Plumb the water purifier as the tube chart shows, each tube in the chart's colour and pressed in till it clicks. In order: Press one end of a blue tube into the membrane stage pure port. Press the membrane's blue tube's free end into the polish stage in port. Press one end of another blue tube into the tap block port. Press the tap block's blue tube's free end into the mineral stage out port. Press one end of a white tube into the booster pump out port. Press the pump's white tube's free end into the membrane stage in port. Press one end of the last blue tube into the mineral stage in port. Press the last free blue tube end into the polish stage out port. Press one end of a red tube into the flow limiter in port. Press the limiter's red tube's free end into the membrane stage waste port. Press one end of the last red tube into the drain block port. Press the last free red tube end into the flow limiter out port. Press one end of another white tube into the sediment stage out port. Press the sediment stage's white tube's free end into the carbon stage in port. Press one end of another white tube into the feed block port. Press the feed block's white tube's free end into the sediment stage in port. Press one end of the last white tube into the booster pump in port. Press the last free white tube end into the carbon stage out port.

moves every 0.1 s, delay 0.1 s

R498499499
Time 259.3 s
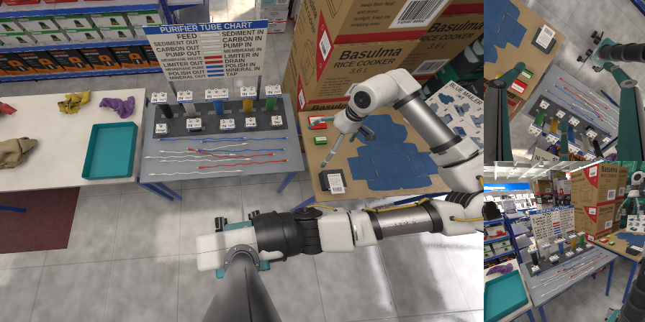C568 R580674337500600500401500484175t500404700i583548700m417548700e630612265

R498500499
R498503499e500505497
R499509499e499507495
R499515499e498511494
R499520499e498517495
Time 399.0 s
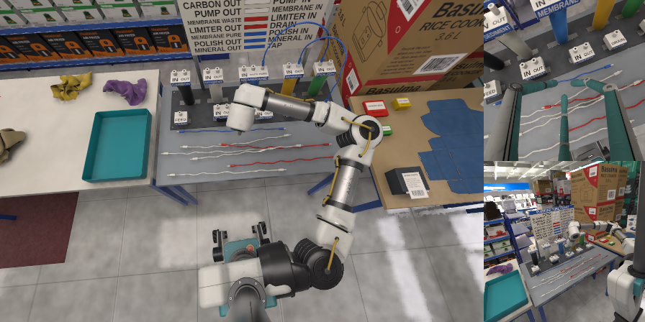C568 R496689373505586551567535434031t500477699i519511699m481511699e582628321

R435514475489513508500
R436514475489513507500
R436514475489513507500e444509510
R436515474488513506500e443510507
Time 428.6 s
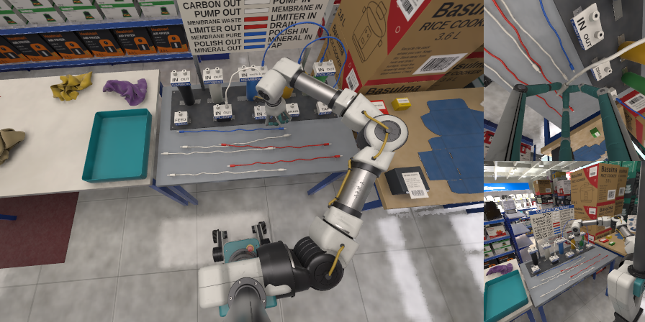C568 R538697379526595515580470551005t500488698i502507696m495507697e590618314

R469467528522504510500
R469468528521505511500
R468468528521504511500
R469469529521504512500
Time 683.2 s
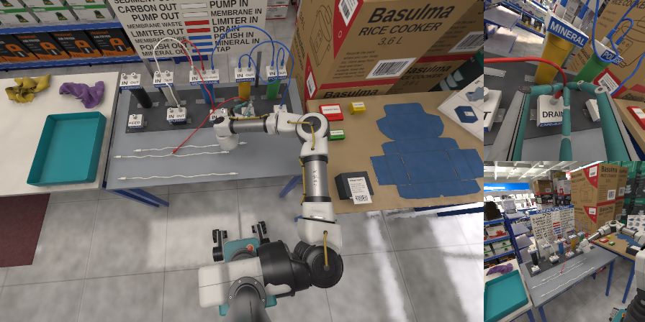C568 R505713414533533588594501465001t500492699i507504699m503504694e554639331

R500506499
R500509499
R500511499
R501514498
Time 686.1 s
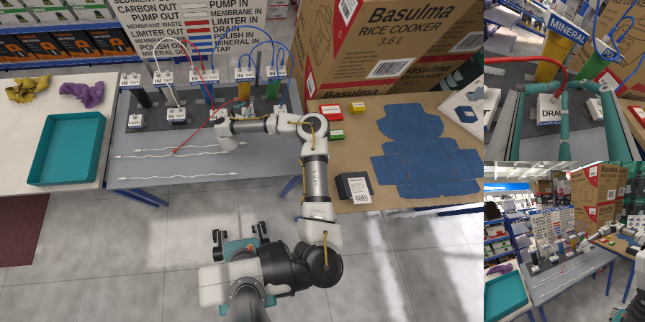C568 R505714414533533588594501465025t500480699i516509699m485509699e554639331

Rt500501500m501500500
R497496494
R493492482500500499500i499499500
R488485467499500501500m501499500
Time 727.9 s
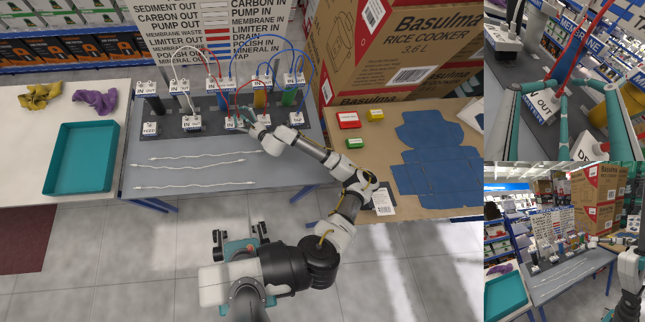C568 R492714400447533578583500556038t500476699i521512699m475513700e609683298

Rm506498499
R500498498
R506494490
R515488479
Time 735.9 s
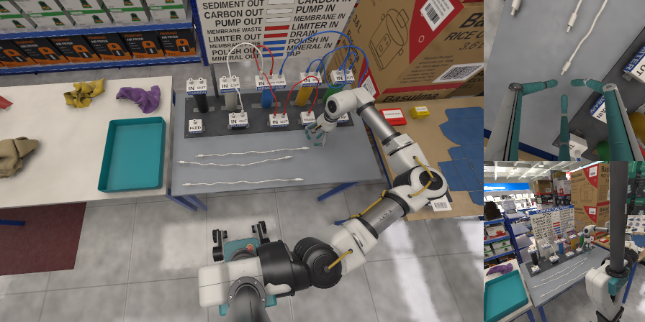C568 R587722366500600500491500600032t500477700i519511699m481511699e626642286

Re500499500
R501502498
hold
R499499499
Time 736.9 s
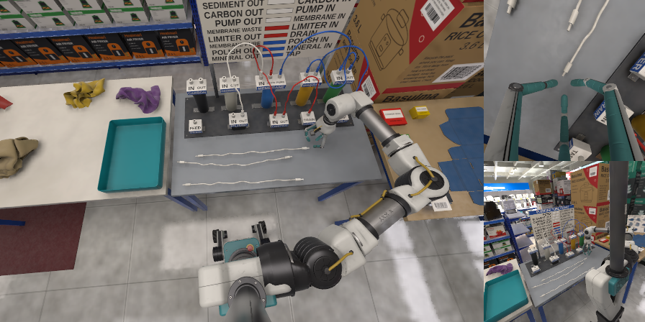C568 R586726365500600500493500600032t500477700i519511699m481511699e626641286

R473526493501500500500
R480525494
R488522496
R495514497
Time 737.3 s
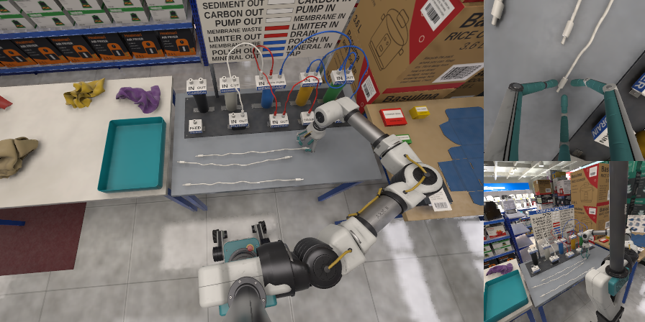C568 R578734363500600500493500600032t500477700i519511699m481511699e625643288

hold
hold
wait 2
Rt500505500i496498500m504498500
hold
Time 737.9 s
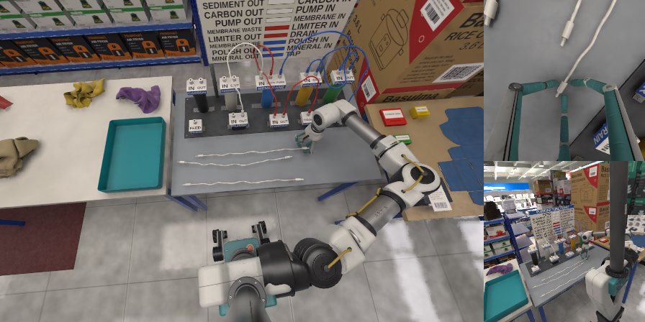C568 R578737363500600500493500600032t500478700i519511699m481511699e625644289

Rt500506500i496498500m504498500
Rt500505500i496498500m504498500
Rt500506500i496498500m504498500
R500500500t500506500i496498500m504497500
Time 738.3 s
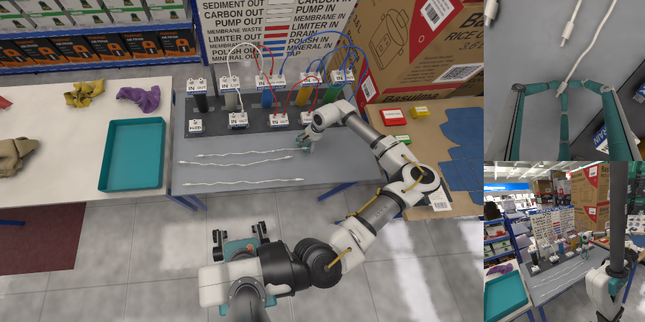C568 R578737363500600500493500600021t500483700i515508699m485509699e625644289

Rt500501500i496497500m504497500
Rt500504499i496497499m503497499
Rt500512496i488492495m511493495
Rt500520492i480488490m519489491
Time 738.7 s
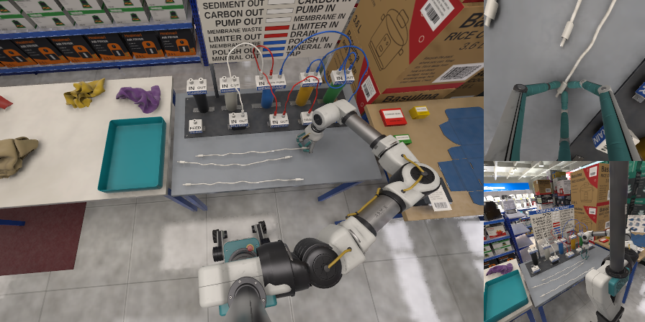C568 R578737363500600500493500600016t500484700i512507700m489507700e625644289

R499500499500500496500t500521491i479486489m521487489
R497501499501500489500t500521492m517487491
R494501499501500482500e482489523
R493501499502500477500
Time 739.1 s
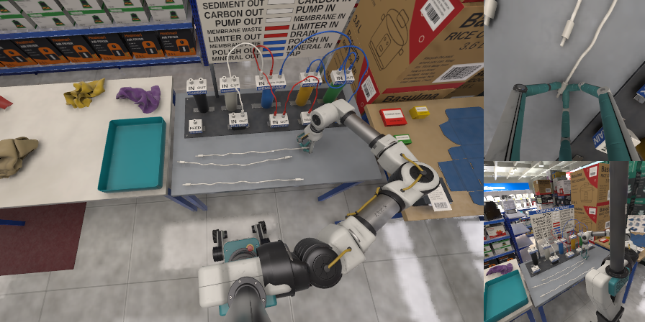C568 R578737363504600500493500600006t500487698i504506697m496506697e623643291

R493501499502500476500
R493502499502500475500
R493503499502500475500
R494503499502500475500
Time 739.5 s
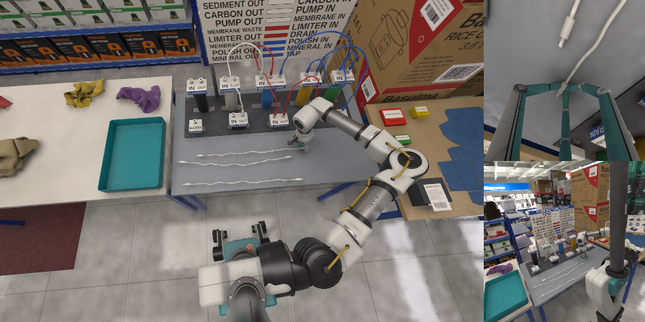C568 R578737363529596502493500600006t500487698i504507696m496506697e615639301

R494504499502500475500
R495504499502500475500
R496504499502500479500
hold
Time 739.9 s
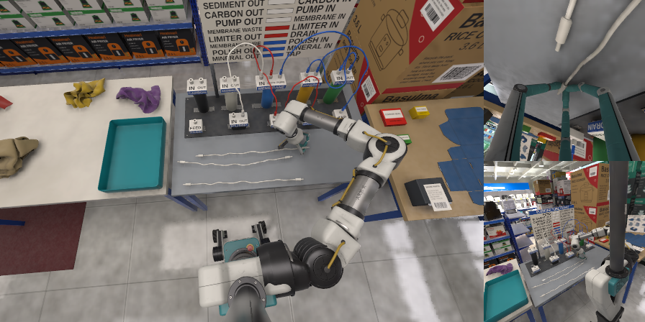C568 R578737363555584504493500600006t500487698i503507696m496506697e603638312

R499501499
hold
hold
R500499499i486486493
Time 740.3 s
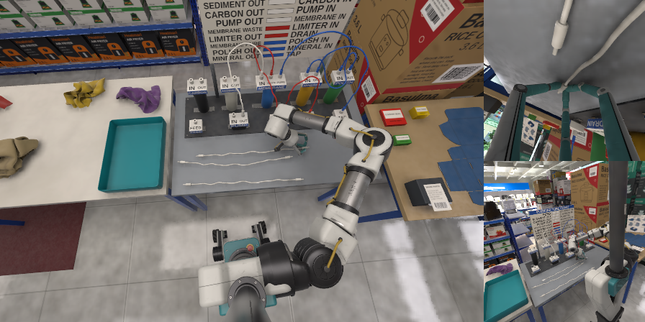C568 R578737363564577505493500600006t500487698i503507696m496506697e597638316

hold
hold
hold
Rt500517494i488487494m514488493
Rt500507498i495495498m506495498
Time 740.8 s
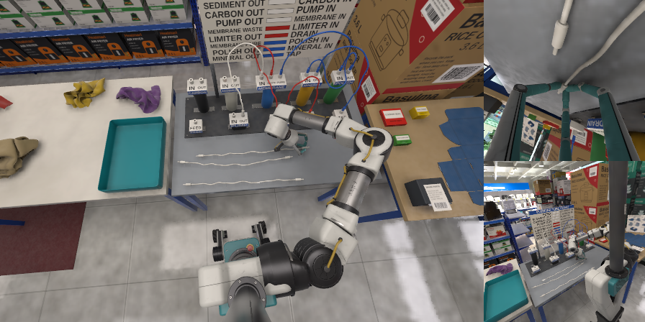C568 R578737363564577505493500600006t500487698i504507696m496507697e597638316

Rt500499500i501500500m499500500
Rt500499500i502500500m498501500
Rt500499500i503501500m498501500
Rt500499500m499502500
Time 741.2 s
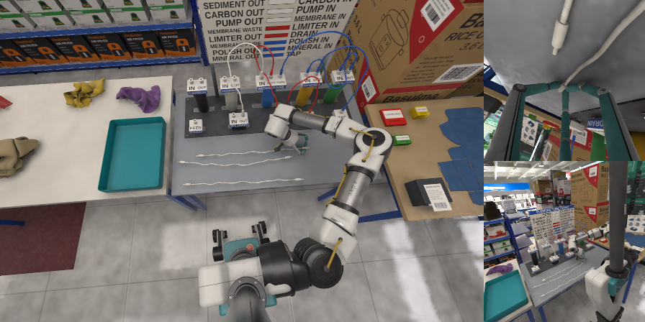C568 R578737363564577505493500600009t500485699i504507696m493507697e597638316

Rt500496500i506503501m497503500
Rt500492500i514505503m492504501
Rt500491501i518505504m491503502
Rt500496501i521506505m492501502
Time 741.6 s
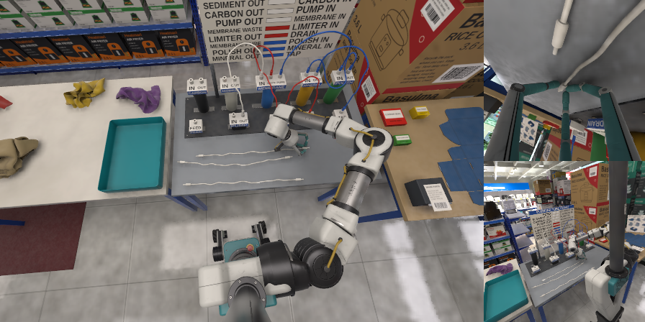C568 R578737363564577505493500600016t500480699i505508695m489510698e597638316

R498499499t500501500i523506505
R493493499500500501500i525506506
R487486499500500502500i527506506m499500500
R491482500499500508500i526506506
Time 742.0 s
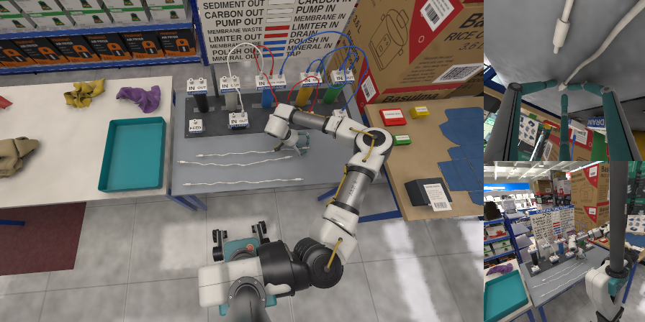C568 R578736363564577505493500600026t500477699i510510696m482511699e597638316

R500483501499499514500i521505504
R511485502498500519500
R516487503498500521500i506502501
R517488504498500522500i493499499
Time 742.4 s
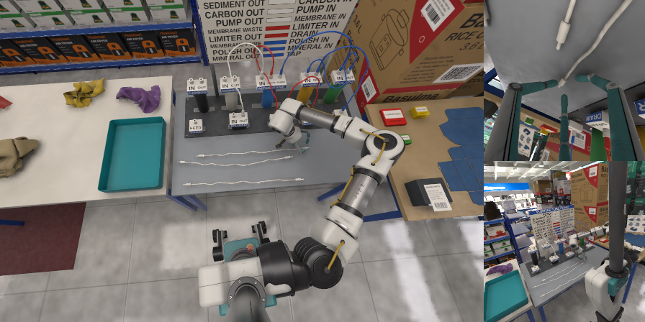C568 R576732363553585504492500600042t500477699i535515702m481511699e604636311

R517488504499500522500i485496497
R517488503499500522500i485496497
R518488503499500522500
R517489503498500521500
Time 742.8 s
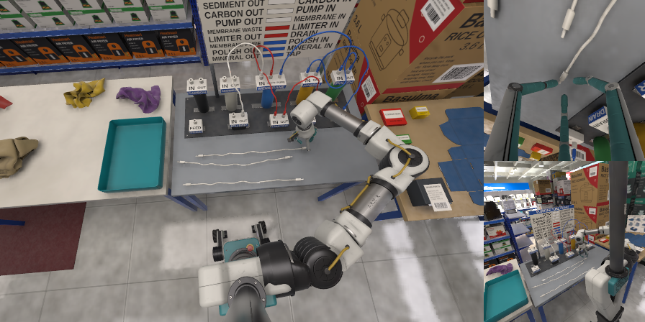C568 R580729365530595502493500600034t500477699i523512700m481511699e616637299

R517490504499500521500
R513491503499500517500i499500500
R510493502500500513500
R505495501
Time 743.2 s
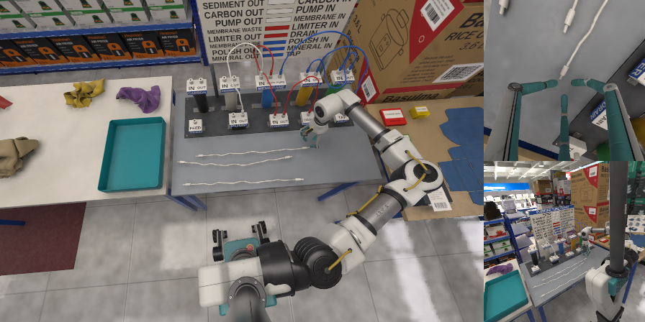C568 R584726366507600500493500600032t500477699i520511699m481511699e624640290

R502497500500500504500
R500498499
hold
hold
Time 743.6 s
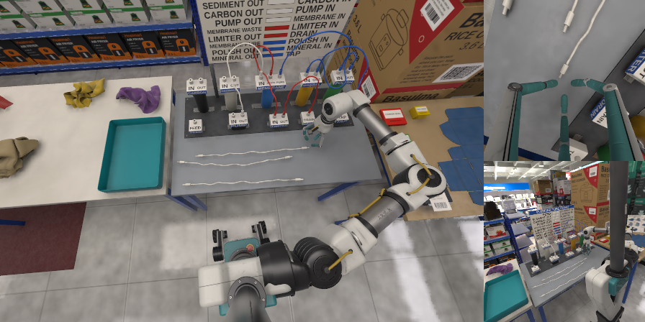C568 R585726366500600500493500600032t500477699i519511699m481511699e625641287

R487511493500499499500
R477523488
R476532487500498500500
R483532491e497506505
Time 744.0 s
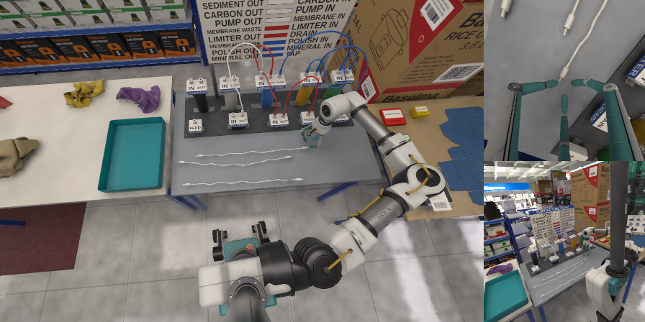C568 R582729365501600500492500600032t500477699i519511699m481511699e625642288

R492522495
R497511497500500500500
hold
hold
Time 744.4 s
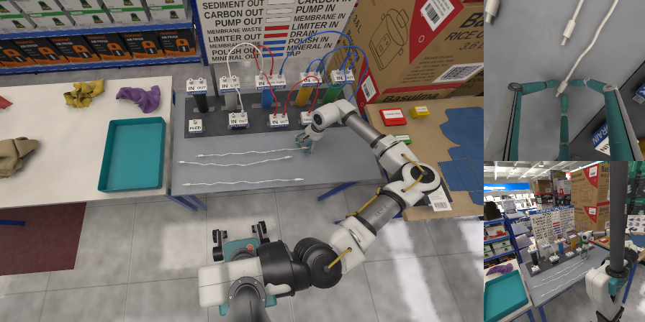C568 R578737363500600500491500600032t500477699i519511699m481511699e624643289

R499500499
hold
Rt500504500i497498500m504498500
hold
Rt500504500i497498500
Rt500504500i497498500m504498500
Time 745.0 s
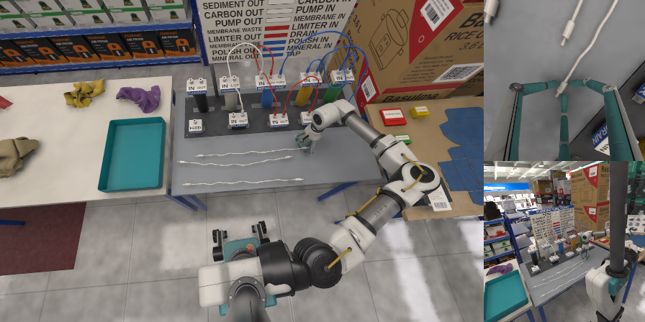C568 R578737363500600500491500600027t500480699i517510699m483510699e624643290

Rt500504500i497498500m504498500
Rt500504500i497498500m504498500
Rt500504500i497498500m504498500
Rt500499500i497498500m500499500
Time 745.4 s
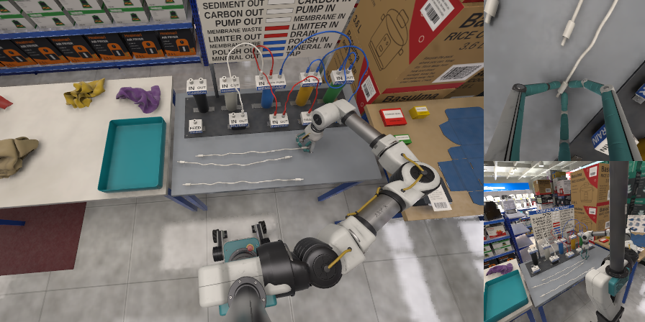C568 R578737363501600500491500600019t500485699i514508699m486508700e624643290

Rt500503499i497498499m504497499
Rt500510496i488493495m513492495
Rt500518493i480488491m522488490
Rt500519493i479487490m521487490
R498500499500500496500t500519493
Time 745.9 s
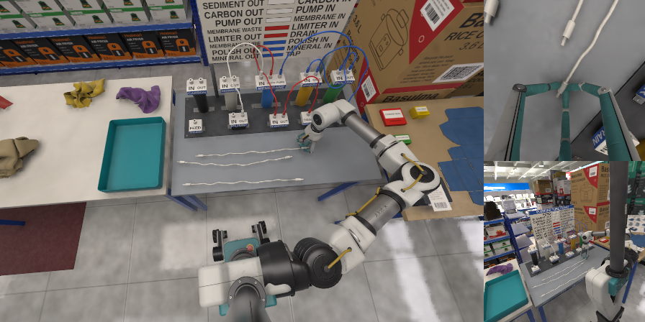C568 R578737363501600500491500600007t500486698i505506696m496506696e624643290

R496500498501500488500i485488493
R494501498502500481500
R493501499502500477500t500518494
R493501499503500476500
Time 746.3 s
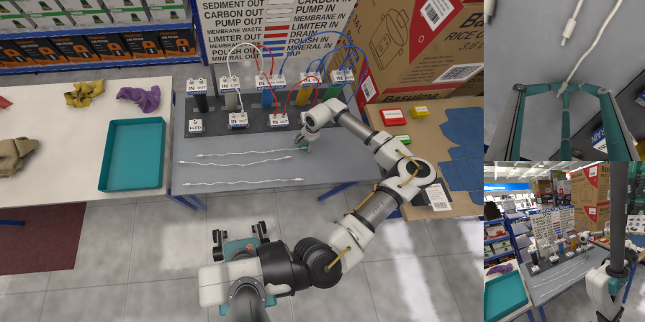C568 R578738363514599501491500600006t500487698i505507696m496507696e622642293

R493502499503500476500
R494503498503500475500
R494503499502500475500
R494504499502500475500
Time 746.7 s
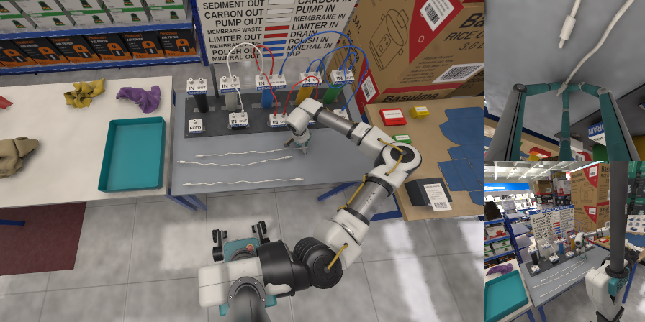C568 R578737363540592504491500600006t500487698i504507696m496506696e613639304

R495504499503500475500
R496504498503500479500
Re475500517
hold
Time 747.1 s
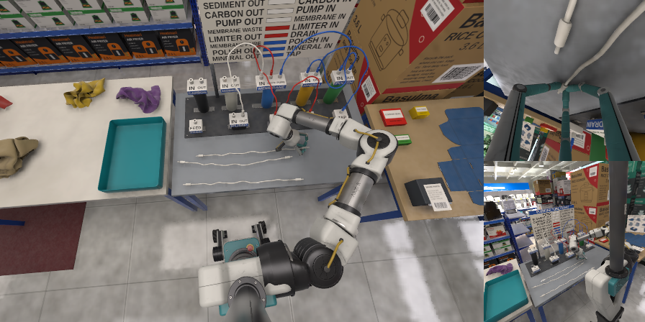C568 R578737363562578506491500600006t500487698i503507696m496506696e600639314

hold
hold
hold
R501484499503501502500t500525490i479483488m523483487
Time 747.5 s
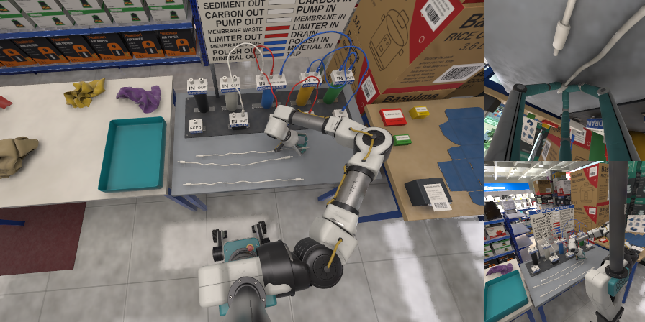C568 R578738363564577506491500600006t500487698i503507696m495506696e597638316

R501467499506502505500t500527489i477482487m525482486
R498447500510503510500i476481486m526481485
R493437500512504513500
R486437503514505515500t500527489
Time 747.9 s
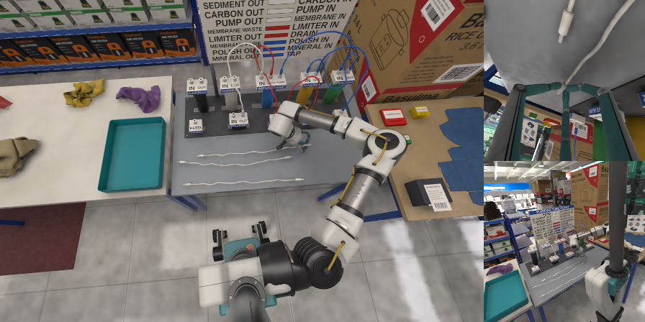C568 R578727363559580511493492599006t500487698i503507696m496506696e602634312

R480443506515506516500
R475448509515507517500
R472451510515507517500
R472452510514507518500
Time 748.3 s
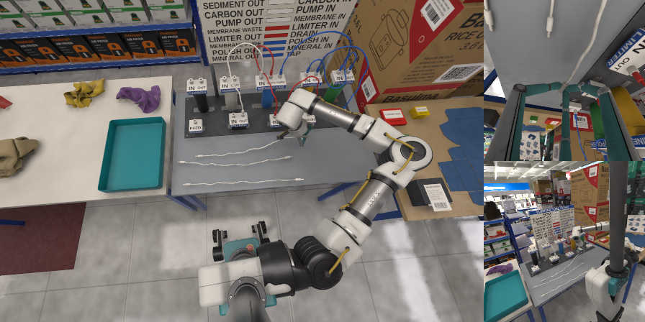C568 R570709366544587521503475597005t500487698i503507696m496506696e610628303

R471453509514506518500
R472453509514507519500e512493485
R472453509514507519500e509492487
R472453510513507519500e509494488
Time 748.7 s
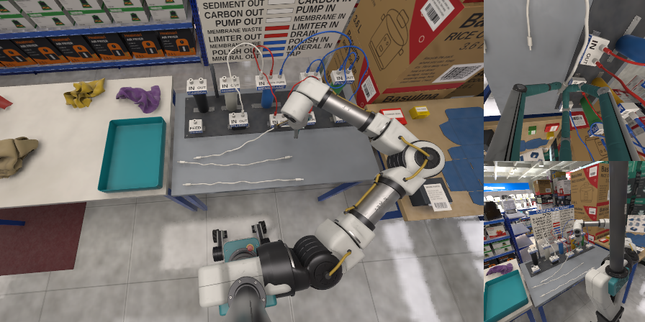C568 R559694371527590533517461591005t500487698i504507696m496506696e614625299

R472454510512506520500e508496489
R471457512512506520500
R469461513512506520500
R467466517511506521500
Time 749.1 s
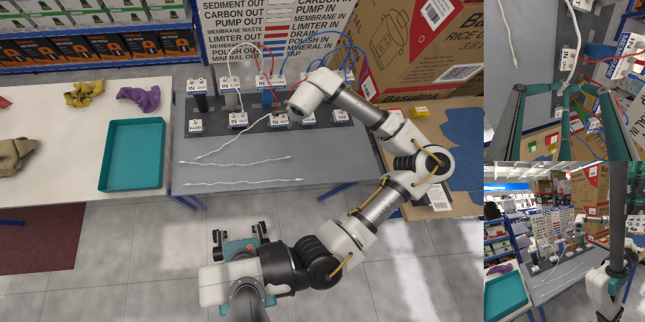C568 R549679376510589544534455583005t500487698i504506696m496506696e616622295

R465472519511506521500
R463479523510506522500
R460485526510506522500
R458488528510506522500
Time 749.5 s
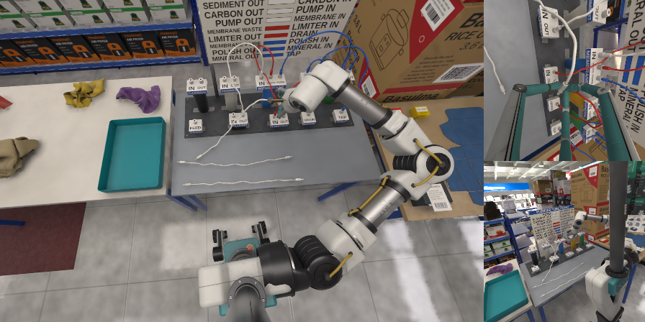C568 R537670383493583555550455574005t500487698i504506696m496506696e615622296

R457491529509505522500e493506510
R457491529509505522500
R460492528508504521500
R471495519506503516500
